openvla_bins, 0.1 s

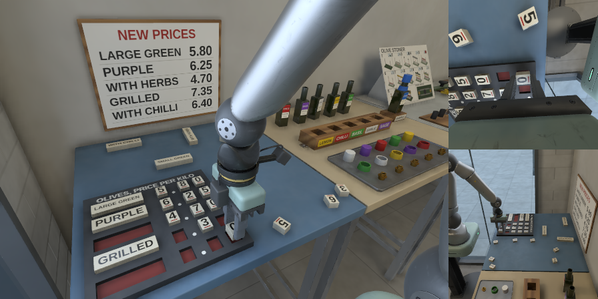R 20 150 477, -2 86 50, 46 46 -76, 29. Base. Camera 413, 2 -86 -50

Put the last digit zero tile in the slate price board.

128 131 130 128 128 128 44 128 128 128
